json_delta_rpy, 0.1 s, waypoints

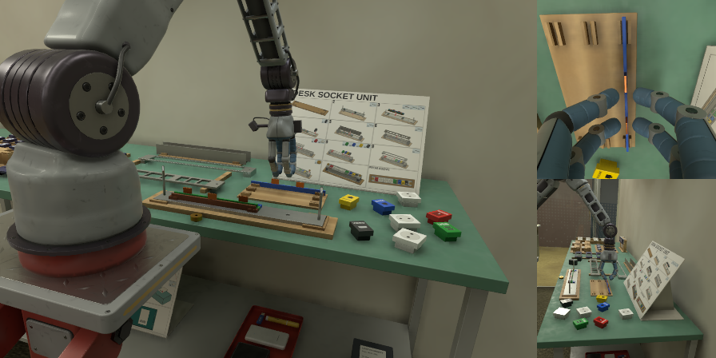R 821 -149 61, 0 -11 -99, 100 1 0, 13, tips 18 -15 146, 18 15 147, -18 14 147, -18 -15 146. Base. Camera -65 -368 322, 91 27 -30, 30 -95 4

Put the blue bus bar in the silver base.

{"arm": {"position": {"x": -0.8, "y": -0.3, "z": -21.5}, "rotation": {"roll": 0.0, "pitch": 0.1, "yaw": 0.0}, "thumb": {"thumb_x": 0.0, "thumb_y": 0.1, "thumb_z": 0.0}, "index": {"index_x": 0.0, "index_y": -0.1, "index_z": 0.0}, "middle": {"middle_x": 0.0, "middle_y": 0.3, "middle_z": 0.1}, "ring": {"ring_x": 0.0, "ring_y": 0.5, "ring_z": 0.1}}}
